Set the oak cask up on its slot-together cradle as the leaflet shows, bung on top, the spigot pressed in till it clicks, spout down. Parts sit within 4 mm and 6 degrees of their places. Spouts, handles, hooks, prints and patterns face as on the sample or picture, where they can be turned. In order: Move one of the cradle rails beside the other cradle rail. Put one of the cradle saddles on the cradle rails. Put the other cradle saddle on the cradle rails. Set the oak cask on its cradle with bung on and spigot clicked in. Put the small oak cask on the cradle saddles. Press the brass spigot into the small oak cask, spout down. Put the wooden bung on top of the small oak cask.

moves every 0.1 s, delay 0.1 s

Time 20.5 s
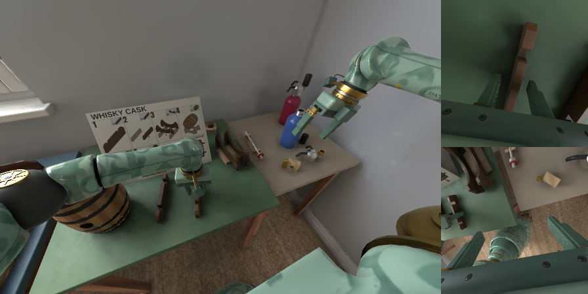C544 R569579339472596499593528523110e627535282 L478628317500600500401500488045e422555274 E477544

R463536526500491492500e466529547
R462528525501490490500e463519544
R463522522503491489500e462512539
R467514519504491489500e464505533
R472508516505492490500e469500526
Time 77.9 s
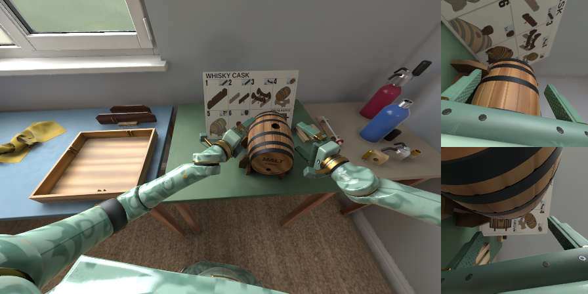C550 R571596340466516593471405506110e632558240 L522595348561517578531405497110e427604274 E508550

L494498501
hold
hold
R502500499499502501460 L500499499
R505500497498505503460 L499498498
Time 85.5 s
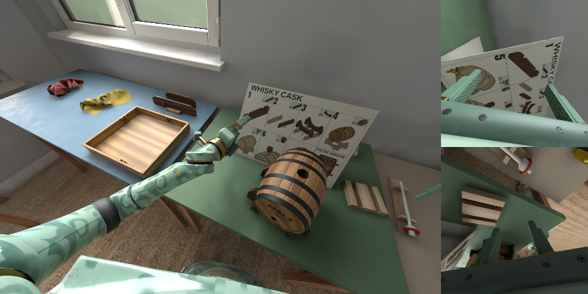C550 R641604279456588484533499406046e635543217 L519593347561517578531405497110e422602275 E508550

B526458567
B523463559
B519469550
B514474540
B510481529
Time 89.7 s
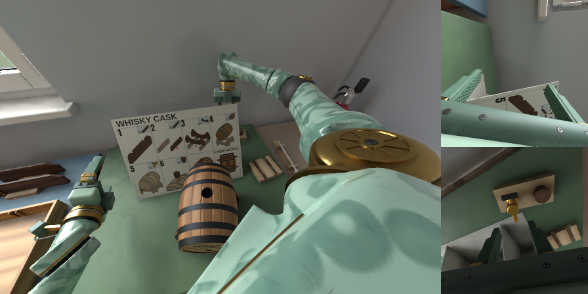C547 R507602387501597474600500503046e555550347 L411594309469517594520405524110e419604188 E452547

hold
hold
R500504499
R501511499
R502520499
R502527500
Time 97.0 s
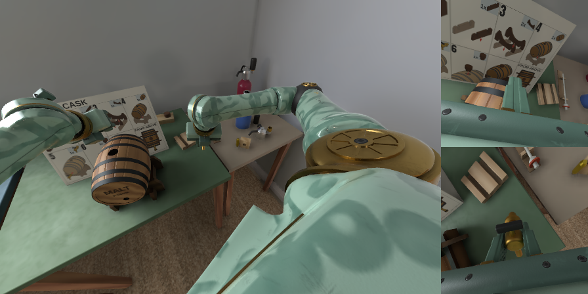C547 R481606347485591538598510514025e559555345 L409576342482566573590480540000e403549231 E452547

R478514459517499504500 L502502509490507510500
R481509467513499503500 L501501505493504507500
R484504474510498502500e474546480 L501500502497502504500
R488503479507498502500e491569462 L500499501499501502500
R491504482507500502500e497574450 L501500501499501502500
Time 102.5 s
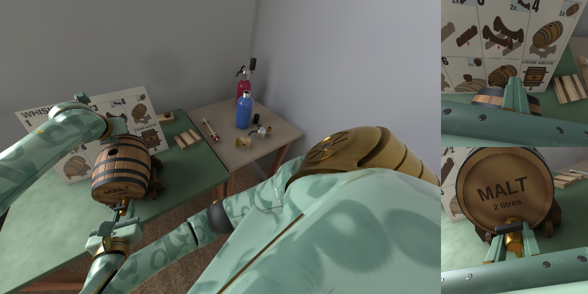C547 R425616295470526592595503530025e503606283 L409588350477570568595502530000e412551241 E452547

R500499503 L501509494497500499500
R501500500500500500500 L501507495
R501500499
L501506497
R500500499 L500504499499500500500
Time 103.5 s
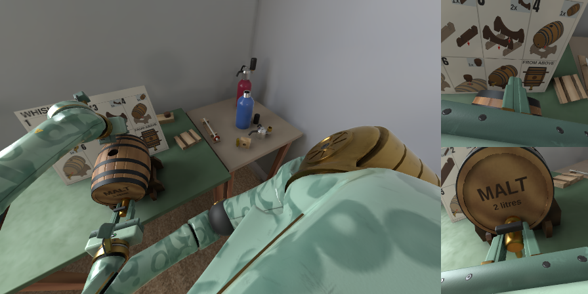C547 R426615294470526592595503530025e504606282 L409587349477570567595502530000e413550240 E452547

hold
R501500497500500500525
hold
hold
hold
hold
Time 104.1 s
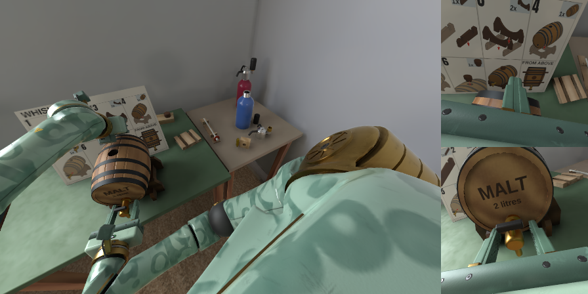C547 R426616293470526592595503530050e504606281 L409587350477570567595502530000e413550241 E452547

Re496497507
Re493494512
Re492492513
Re493494509 L500499500
R501499496 L500497501
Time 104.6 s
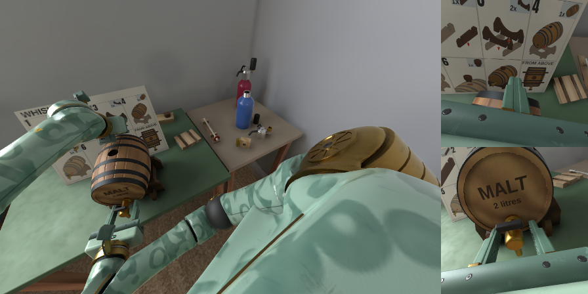C547 R426616293470526592595503531050e501604285 L409587350477570567595502530000e413550240 E452547

R503499491 L499494502
R505499484 L499490504
R507498479 L499487506
R508499477 L499486507
R507498479 L499487506
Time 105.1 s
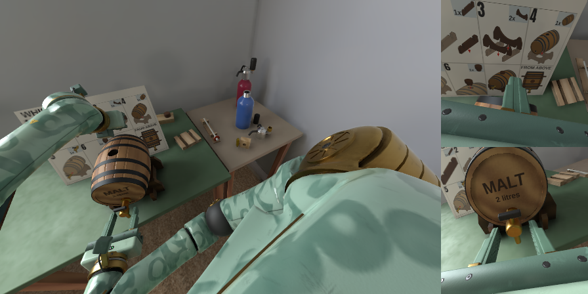C547 R428615286470526592595503530050e501605281 L408583352478570567595502530000e415548242 E452547

R505499484 L499490504
R503499490 L499494503
hold
R501500499 L500499500
hold
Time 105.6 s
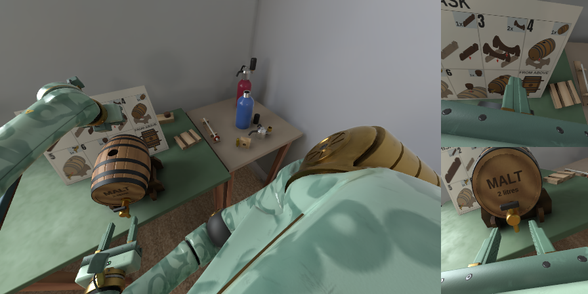C547 R430615281470526592595503530050e503606275 L408580354478570567595501530000e417545244 E452547

hold
R503494500499499501512 L498499493
R507486500498499501500e508504499 L495498484501500501500
R512474499496498501500e514507495 L489496471
R516465501494497501500e515508495 L485494459
R519462510494497500500e515508498 L483495452
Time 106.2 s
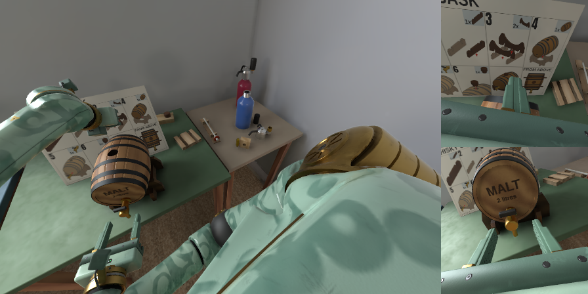C547 R433609281468529590595505532062e506608274 L405579347477569568595502530000e409546238 E452547

R520464519495498499500e514507500 L483497450
R519466528496498497500e511505502 L483498450
R518468534496498495500e507503504 L483499449499499500500
R518472538496498494500e504501506 L483500448
R517477540495497493500 L482501448
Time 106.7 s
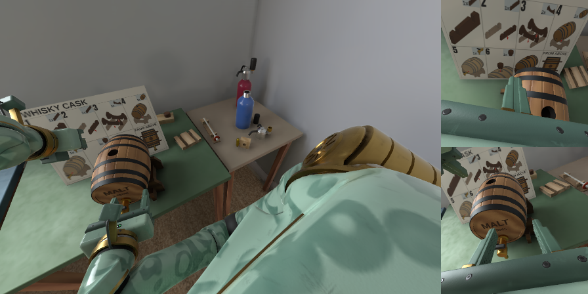C547 R442591292465539585593505536062e512611275 L396577322476569568595503531000e392548214 E452547

R514487542493496493500 L482500448
R512498545491495492500 L482500449
R511505547490494491500e506499520 L483500449500501499500
R511509547489493491500e505498520 L483500449
R511510547488492491500e502497518 L482500448
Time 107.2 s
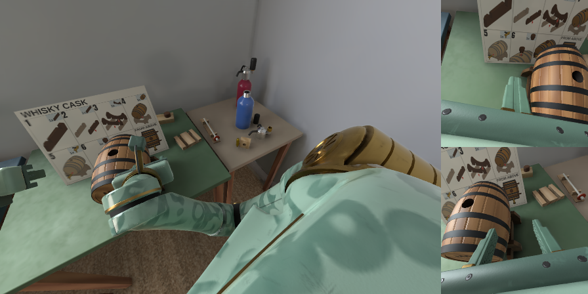C547 R449587314465556575590497544062e514611282 L387578295476569568595502531000e384548187 E452547

R511510547487492491500e497496516 L482501448
R510510546488493491500e492494516 L483500450
R509509542489493492500 L484500454
R507507532492495494500 L487500465
R505504520495497496500 L492500477
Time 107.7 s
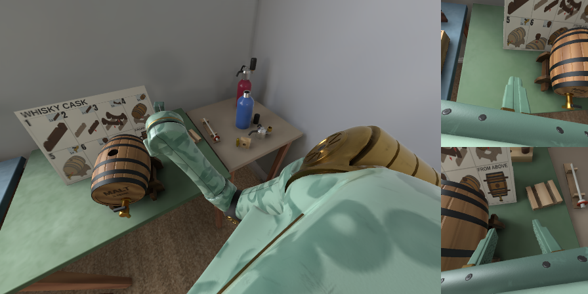C547 R454592339466576556582494557062e512608291 L379578269477569568595502530000e387546159 E452547

R503502510497499498500 L496500489
hold
R500500500500500500500
hold
hold
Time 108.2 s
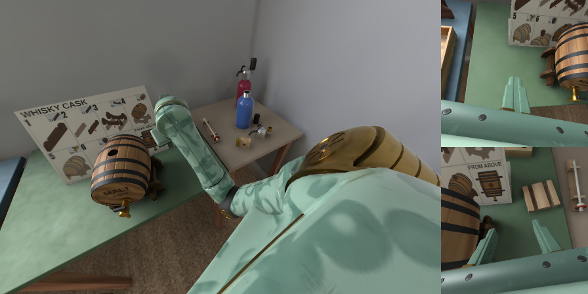C547 R456593344467580551580495560062e510607293 L376578263477570568595502530000e389546153 E452547

B502499500
B505499500
B509498500
L500500500 B513496500
B516495500
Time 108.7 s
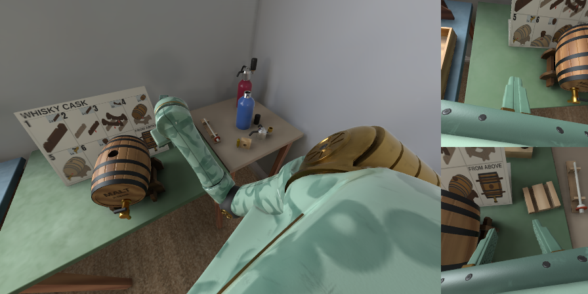C547 R455593344467580551580494560062e510607293 L376578263477569568595502530000e388546153 E452547

L501499501499500500500 B519494500
B522493500
B525493500
B526493500
B527492500
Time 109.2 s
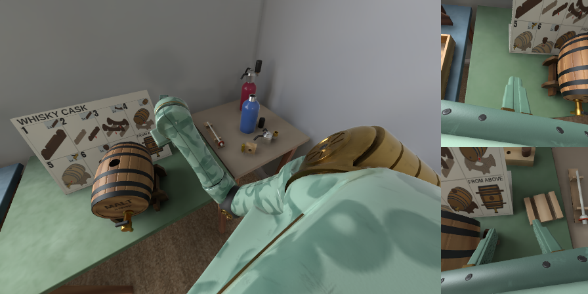C547 R455593344467580551580494560062e510607293 L376578263477570568595502530000e388546154 E452547

B528491500
B528492500
L500500500 B527492500
B526492500
B525493500
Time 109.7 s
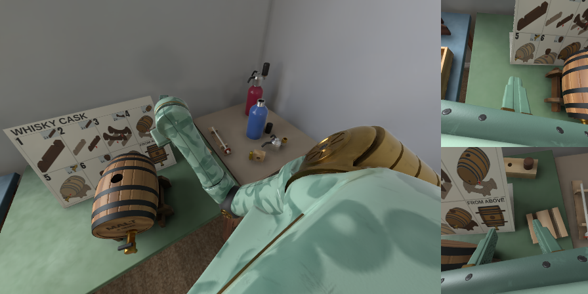C547 R455593344468580551580494560062e510607293 L376578263477570567595502530000e389545154 E452547

B523493500
B520494500
B517495500
B514496499
B511497500
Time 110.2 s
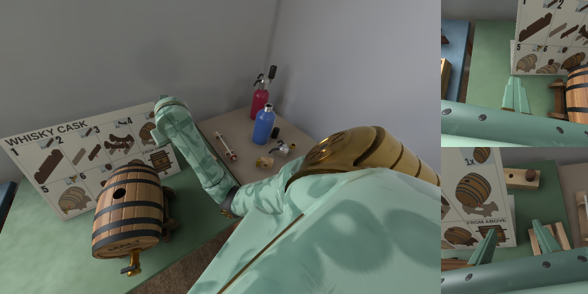C547 R455593344468580551580494560062e510607293 L376578263477570567595502530000e388546153 E452547

B507498500
hold
hold
hold
hold
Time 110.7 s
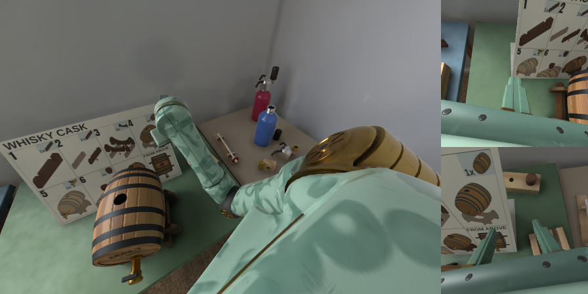C547 R455593344468580551580494560062e510607293 L376578263477570568595502530000e388546154 E452547

hold
R505498505
R511496512500499500500
R518494524499497499500
R520495535497496498500
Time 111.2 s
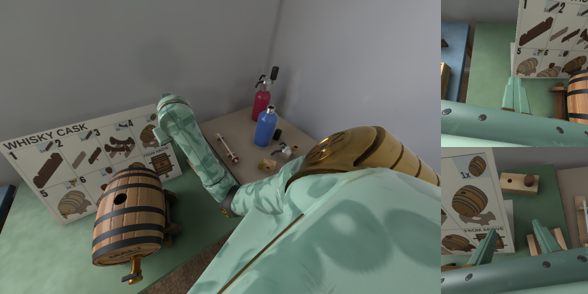C547 R457593346467580551580494560062e510607294 L376578263477570568595502530000e389546154 E452547

R514502543495496497500e504489531
R504509547494496496500
R496514549493495495500
R491516549492495495500
R486516547491495494500
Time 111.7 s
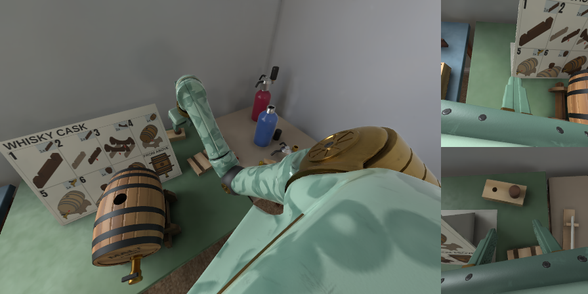C547 R462595368469586540574495567062e512600309 L376578263477570568595502530000e388546154 E452547

R481515544491496494500
R473514536491496493500
R468511527491496493500
R472507518493497494500
R481504511495498496500
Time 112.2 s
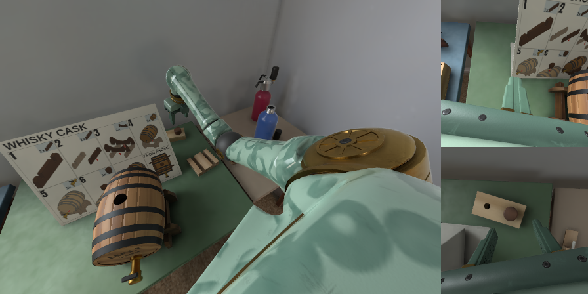C547 R450603389478595522568499573062e506580327 L376578263477570567595502530000e388546154 E452547

R491502505
hold
hold
R500499499
hold
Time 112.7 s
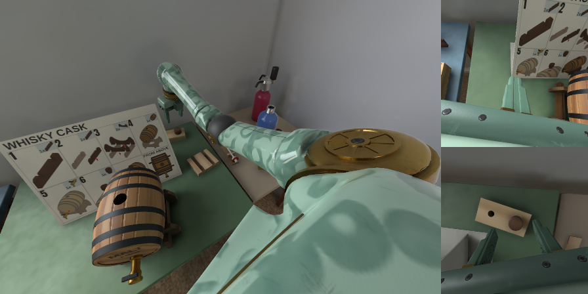C547 R445605392481597517567500574062e502570330 L376578263477570568595502530000e388546154 E452547

R500500500
R500504500
R500510500
R500519499
R500525499501501500500
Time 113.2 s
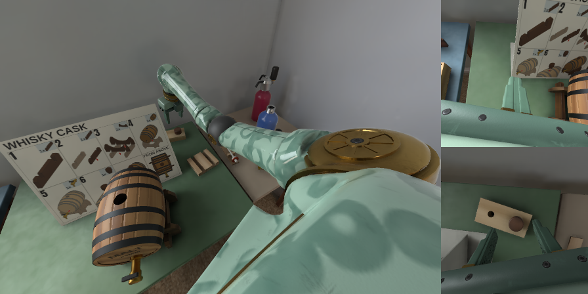C547 R445607392481597517567500574062e502571330 L376578263477570568595502530000e388546154 E452547

R500527499
R500526500
R500523500
R501520500
R501514499
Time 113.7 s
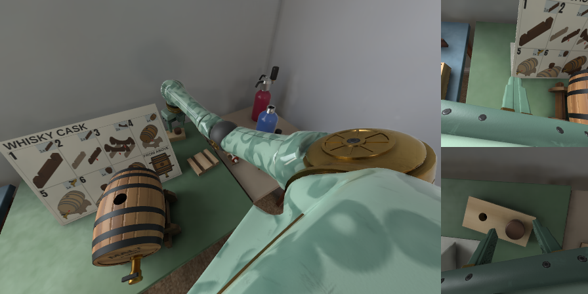C547 R445620392481597518567499574062e504575329 L376578263477570568595502530000e388546154 E452547

R500509499
hold
hold
R501499500
hold
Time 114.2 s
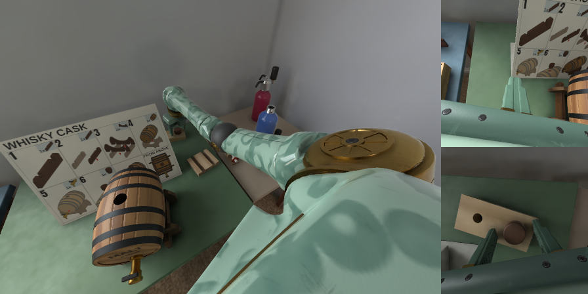C547 R445624391481596518567499574062e504576329 L376578263477570568595502530000e388546154 E452547

hold
hold
R500499500500500499460
R500499500500500499460
R500499500500500500460
R500499500500500501490
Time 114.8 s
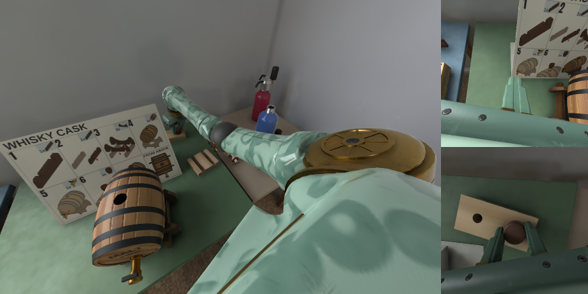C547 R445624392482597518567499574035e504575329 L376578263477570568595502530000e388546154 E452547

R501498500500500500490
R501494499500500500490
R500487499
R500479499
R503471497
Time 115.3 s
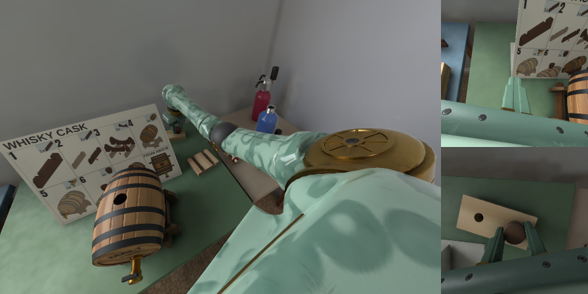C547 R445622392481597518568499574034e504575329 L376578263477570568595502530000e389546154 E452547

R508466491499500502500
R515465483497502506500
R523466474495503509500e512527487
R530467468494503510500
R534468465493504511500e507527481
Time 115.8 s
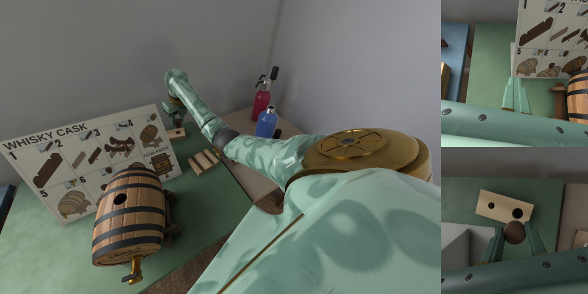C547 R450605385474595516569507572034e507582326 L376578263477570568595502530000e389546154 E452547

R530470464494504510500e519521491
R521472462496503507500e544512512
R508476456e558498527
R497483448498499499500e553485532
R489486445499498497500e538474531
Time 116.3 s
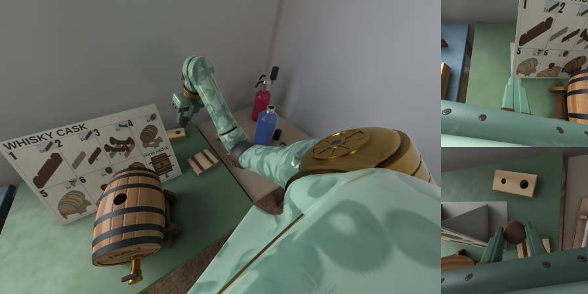C547 R462590366461591512571521567034e522591326 L376578263477570568595502530000e388546154 E452547

R485487444500497497500e522466529
R485487444500498496500e508461526
R486487444500498496500e495459522
R486487444500498496500e484460517
R486487445500498496500e473463511
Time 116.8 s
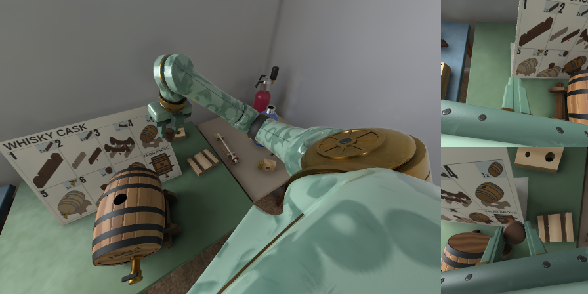C547 R455583338466593513570516570034e531574340 L376578263477570568595502530000e388546154 E452547

R486486445501499496500e465465505
R485486444501498496500e460460501
R485485444501498496500
R485485445501498495500
R486486446501499495500e456454485
